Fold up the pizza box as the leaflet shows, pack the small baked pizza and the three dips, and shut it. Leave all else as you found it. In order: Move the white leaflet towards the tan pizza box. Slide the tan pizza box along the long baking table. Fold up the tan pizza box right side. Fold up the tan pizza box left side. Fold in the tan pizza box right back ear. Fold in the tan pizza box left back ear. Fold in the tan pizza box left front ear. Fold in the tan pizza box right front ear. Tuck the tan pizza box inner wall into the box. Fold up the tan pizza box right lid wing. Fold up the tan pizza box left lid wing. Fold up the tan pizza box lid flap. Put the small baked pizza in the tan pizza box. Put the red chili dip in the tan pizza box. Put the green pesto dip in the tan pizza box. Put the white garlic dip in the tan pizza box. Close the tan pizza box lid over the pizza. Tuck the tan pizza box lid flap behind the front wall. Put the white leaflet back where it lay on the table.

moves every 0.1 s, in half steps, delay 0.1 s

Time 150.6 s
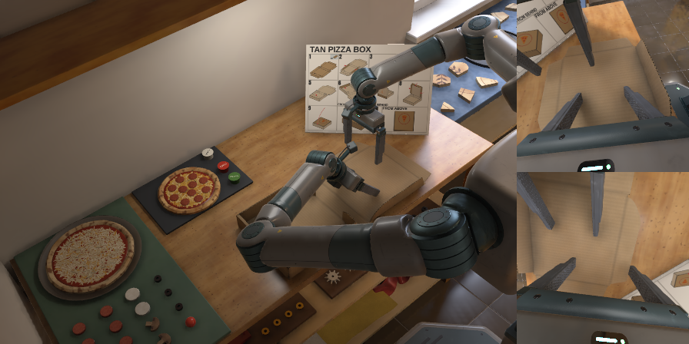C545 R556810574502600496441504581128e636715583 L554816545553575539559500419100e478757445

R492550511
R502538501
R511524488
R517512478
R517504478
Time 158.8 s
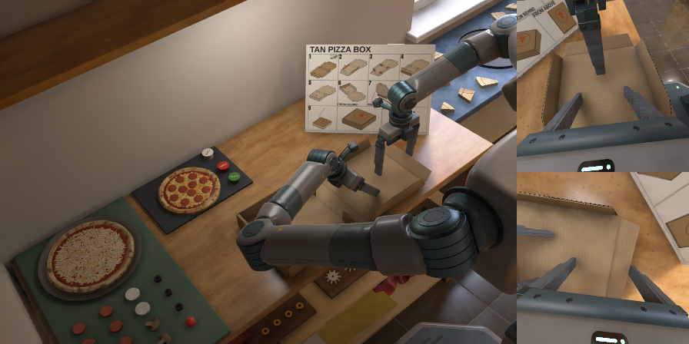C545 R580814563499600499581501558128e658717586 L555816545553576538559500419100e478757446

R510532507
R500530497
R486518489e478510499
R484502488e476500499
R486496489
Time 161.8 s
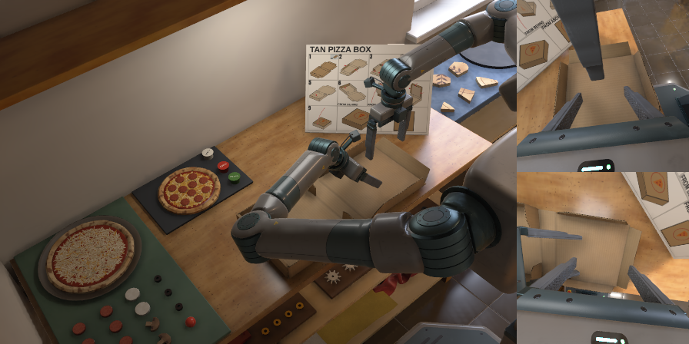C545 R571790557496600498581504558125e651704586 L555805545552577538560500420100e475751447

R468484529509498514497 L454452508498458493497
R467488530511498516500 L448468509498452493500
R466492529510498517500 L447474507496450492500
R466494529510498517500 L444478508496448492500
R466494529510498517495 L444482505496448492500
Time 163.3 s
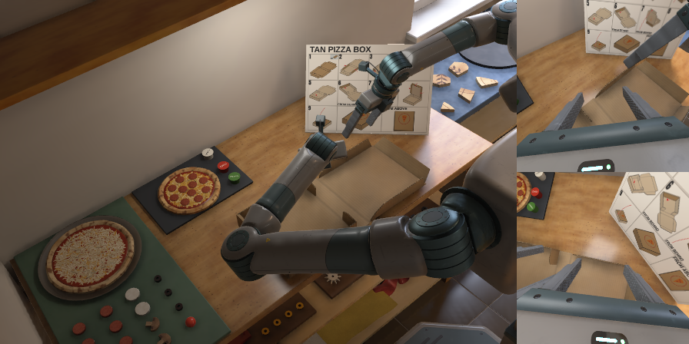C545 R551785575465593516575517564102e655706586 L523789549509575565599484505094e471751435

R467492528510498517500 L442482501498450493500
R468494529510498517500 L443484499498448493500e510498517
R468494529511498516500 L443482499498448493500e512498521
R468494529511498516495 L443482499498448493497e511494526
R468492529511498516500 L443484499496448492497e511500528
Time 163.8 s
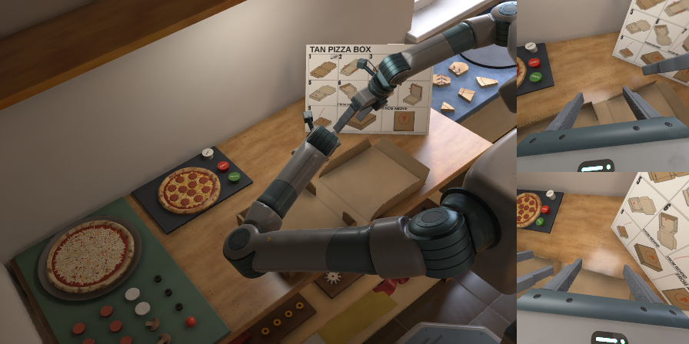C545 R544784581455587521572521566099e655708586 L512785550491577563590479539094e472751438

R467492528510498517500 L444484498496450492500
R472492524509498514500 L451484498496456495500
R477494520508498513500 L461486498498464496500
R486494512 L476490499498476499500
L487494498
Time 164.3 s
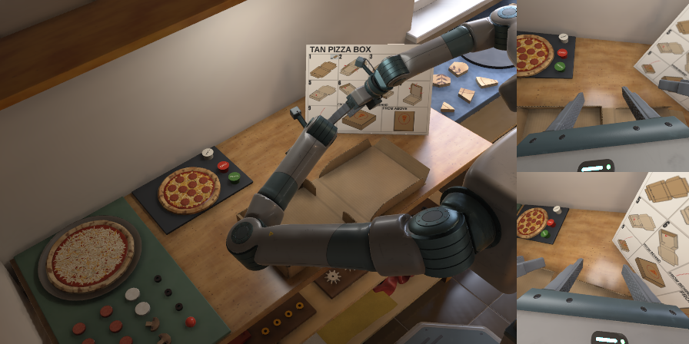C545 R538782586447581525569524569094e655711586 L501783550476579556572476565091e474751443

hold
hold
hold
hold
B500500501
B503502510
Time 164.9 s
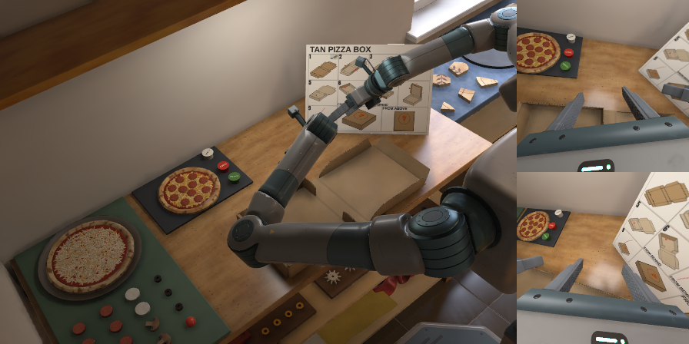C545 R537782587445579526568525569094e656712586 L499782549473579554568476569091e474751444

B507505525
L497500498 B512509542
B516513556
B518515564
B518515566
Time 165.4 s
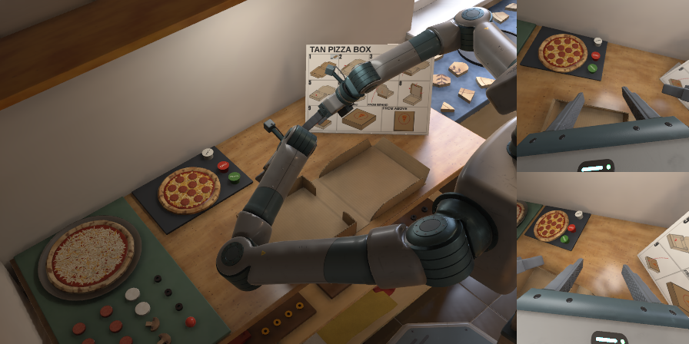C545 R509782575442579518558525578094e632712590 L477782533465580550558477578091e468751428

B517513562
B514511552
L506496501500500500500 B510508538
B506504521
hold
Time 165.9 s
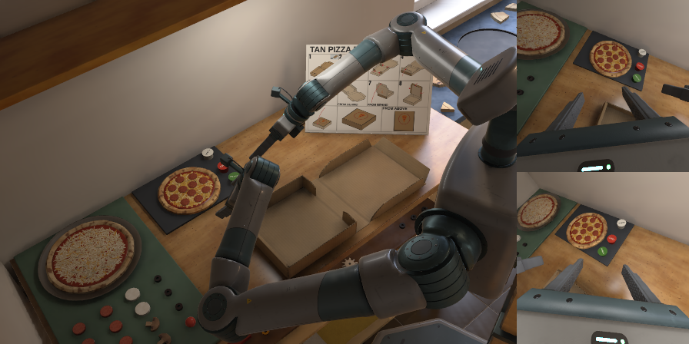C545 R473782552440580507542524587094e588712590 L450782505457580543542476587091e461751398

hold
hold
hold
hold
R478506503 L481506511
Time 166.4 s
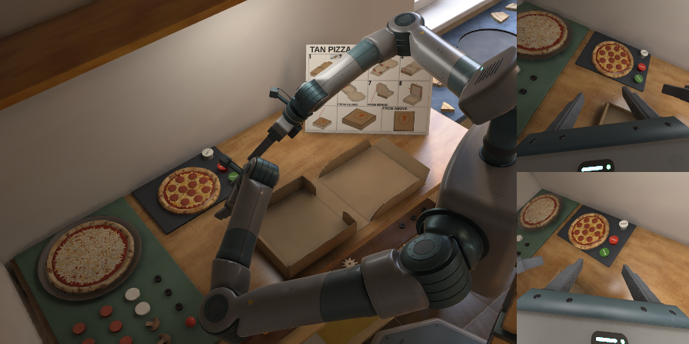C545 R473782552440579506542525587094e586712590 L451782505457580542542476588091e461751397

R455512509 L464512525
R421522515 L436524545
R395532520e417518459 L415532560
R378536522 L402538569
R373538526 L395538573
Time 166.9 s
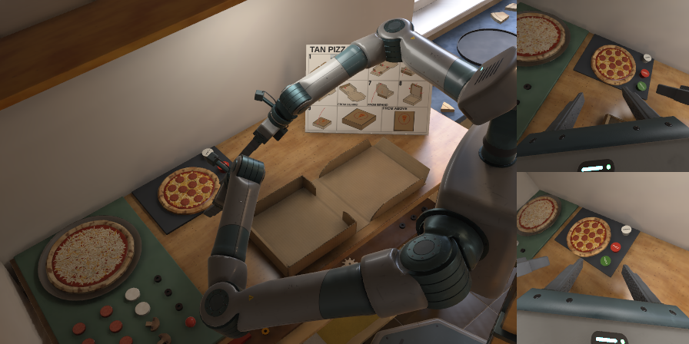C545 R461786555440580506542525587094e578714587 L440786512457580542542476588091e461751400

R371538524 L393538574
R370536525 L393538574
R370536525 L393538574
R373536526 L397538572
R388532523 L410534563
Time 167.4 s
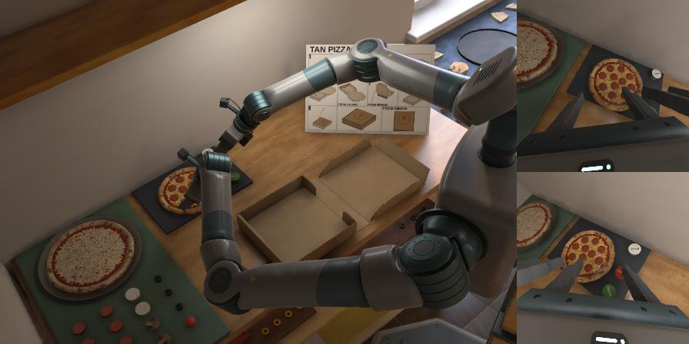C545 R435795560440580506542525587094e559720574 L419794527457580542542476588091e463751413

R410526517 L427526549
R443514509 L454514531
R472506505
hold
L499498503
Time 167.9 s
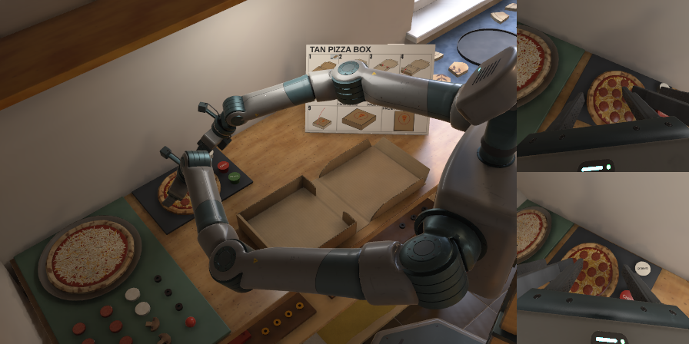C545 R420799563440580506542525587094e545727559 L407799534457580542542476588091e466748426

hold
hold
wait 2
R505496497
R508494497
hold
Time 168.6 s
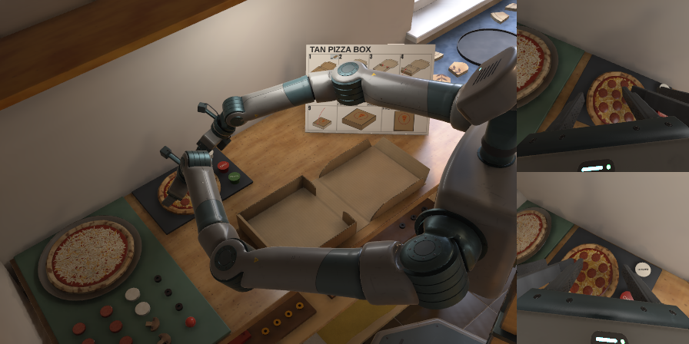C545 R420799563440579506542525587094e544727558 L406799535457580542542476588091e466748426

hold
hold
hold
R499514496 L501514497
R497532495 L498532497
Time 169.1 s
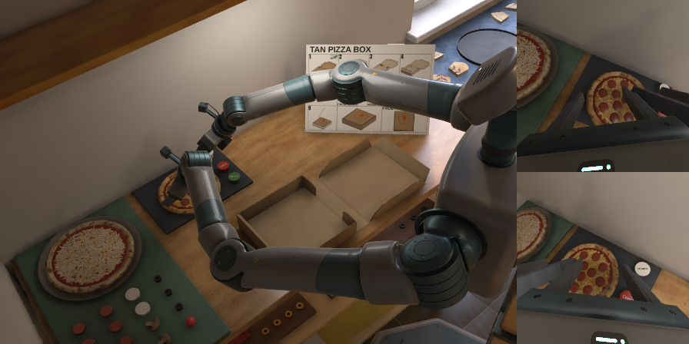C545 R420799563440579507542525587094e545727559 L406799535457580542542476588091e466748426

R497548495 L498548497
R499552496 L498552497
R501546497 L499546498
R503536498 L501536497
R503522498 L501522497
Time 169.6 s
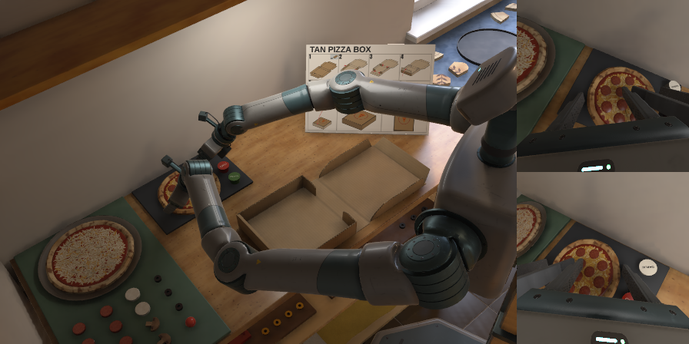C545 R419808562440580506542525587094e543732555 L406808535457580542542476588091e468752427

R504510499
hold
hold
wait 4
L504496499
hold
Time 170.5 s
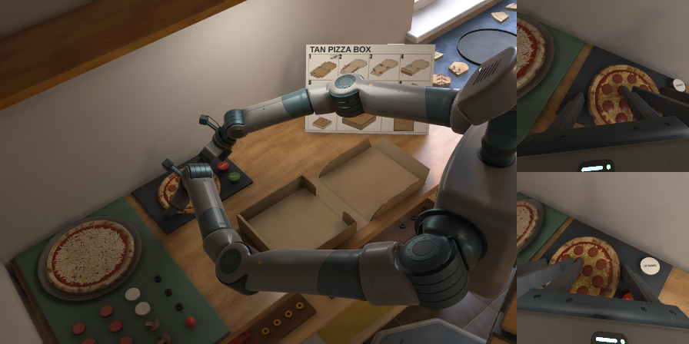C545 R419810562440579506542525587094e543734554 L405811534457580542542476588091e468753427

hold
hold
R503496498502500499486 L502498499500500500489
hold
hold
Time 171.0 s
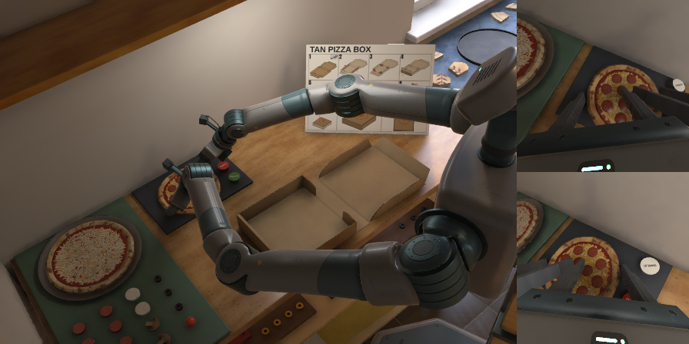C545 R419810563440580507542524587080e543734554 L405811534457580542541476588080e468753427

R504496495
L506496501
R504496495498500501490 L506496501502502499489
hold
hold
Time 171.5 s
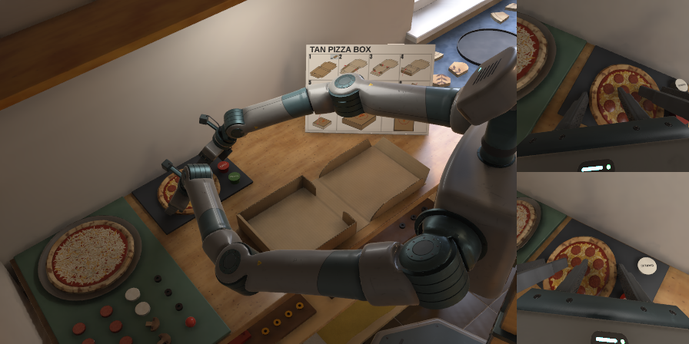C545 R419811564440580508542523588071e543734554 L405811534457580541541477588071e468753427

hold
R502496489498498501493 L506494506503500501493
hold
hold
hold
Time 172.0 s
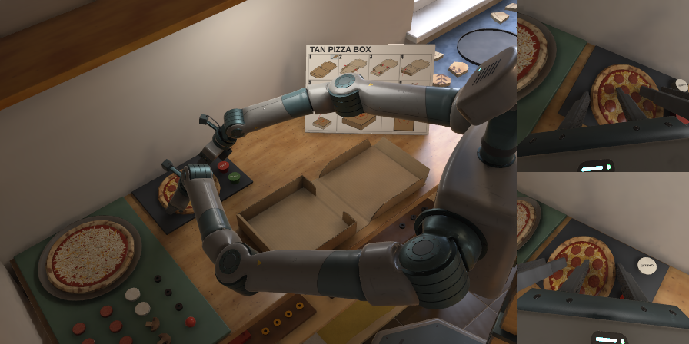C545 R419811563441580508542523588065e543734554 L405811533456580541541477588065e468753427

R499492488 L509492506
R501482490 L509482506
R502468489 L508468504
R507446488 L511446502
R514426486e511454527 L519428499
R538416474498500501500 L543416488502502499500
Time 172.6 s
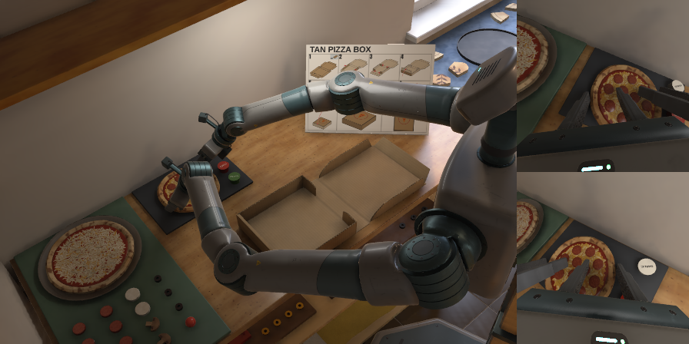C545 R419807563441580508542523588065e543732555 L405807534456580542541477588064e467752426

R567418460498502501500 L570418475502504499500
R595436448 L596436460e479498437
R615458437497504502500 L613458450502506499500e484510429
R624480433 L623480446502506499500e489520430
R628490433497504499500 L626492444
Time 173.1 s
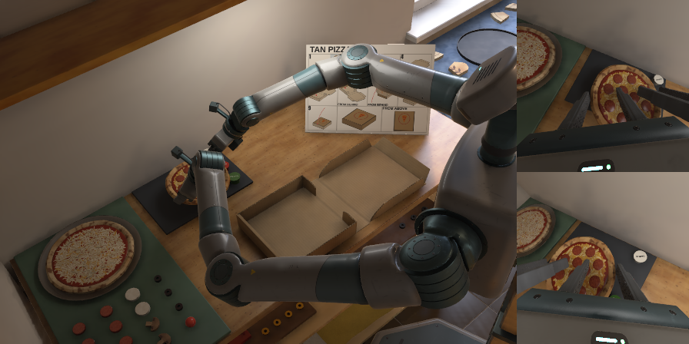C545 R432794557440580509544523587065e553719569 L418794528456579542543477587064e463750416

R628496433497502499500 L629498444501506497500
R628496433497502499500 L628498443501506497500
R628498433497502499500e561502541 L630498442501506497500
R628498433497504499500e558508536 L630498442502506499500
R628498433e552508530 L630498442502506499500
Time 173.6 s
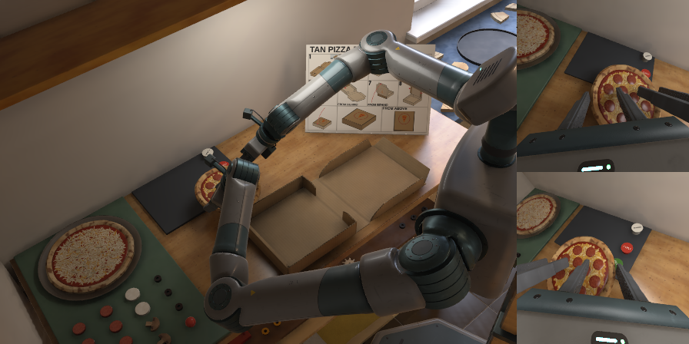C545 R457793545440580511546523586064e568718580 L441793517458579544545477586064e463755404

R628498433497504499500e550514527 L628498443
R628498433e544512523 L628498443501506497500
R628498433498504501500e539518519 L628498443
R628498433e534520515 L628500443501506497500
R625500435498504501500e531526513 L625502442
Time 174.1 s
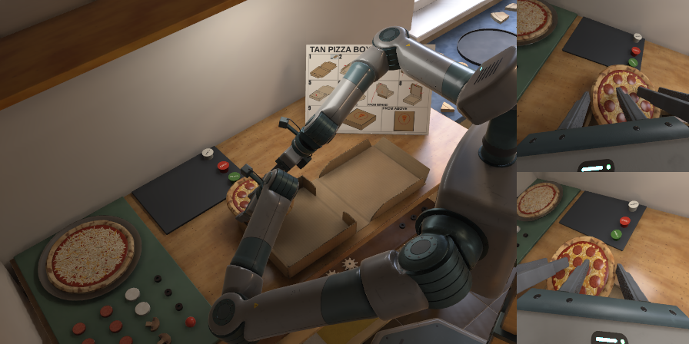C545 R482793533441580512549523584065e577720586 L466793506459579545548477585064e465760398

R614502440e523524509 L614502447502506499500
R598504448e517528503 L600506455
R572508461497502499500e511524502 L576510466
R550514471e507524500 L555514478
R529512483e504516499
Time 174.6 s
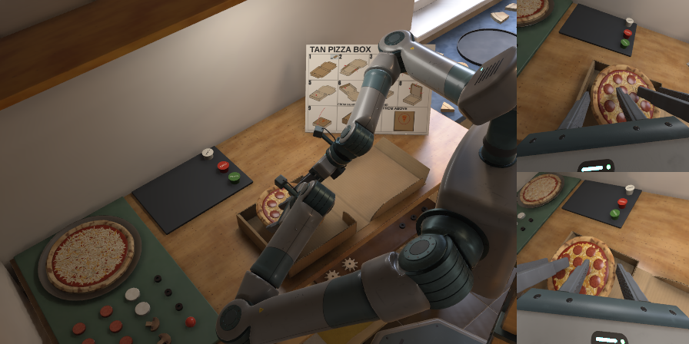C545 R503794523441579513550523583064e581725587 L486794496460579546550476583064e468766397

Re503508501 L518506495
hold
hold
hold
hold
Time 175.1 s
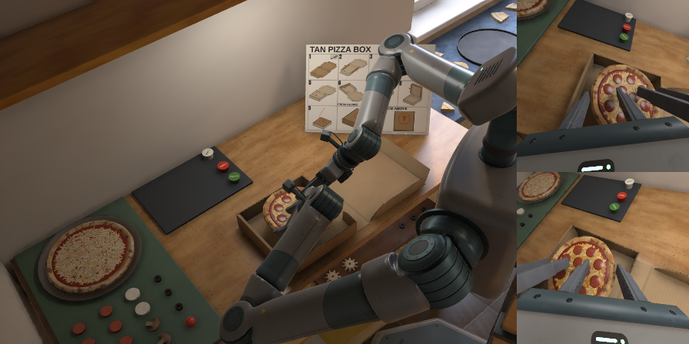C545 R506796521441580513551524583064e582727587 L490796494461580546550476583064e469768398

R503504493 L506504498
R504510492 L507510496
R507522488 L509522492
R507532486 L510532491
R508546487 L510546491
R507556488e502542492 L509556492
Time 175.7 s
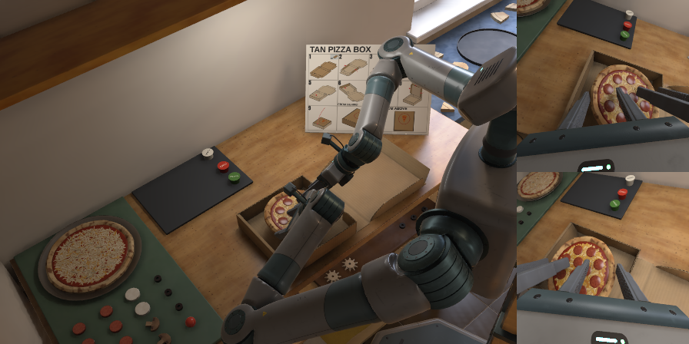C545 R507799520441580513551524583064e582729586 L491799493461580546550476583064e470770396

R504558492e504540492 L507558496
R503552493e503532493 L505552497
R502540496 L503542498
R502530496 L502530499
R501518497
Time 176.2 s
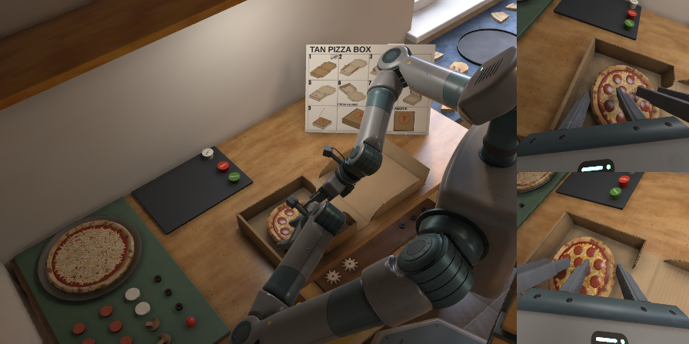C545 R508809519441580513551524583064e582737585 L491810492461580546550476583064e474775391

hold
hold
R501500497500500500512 L503500501500500500512
hold
L502500499
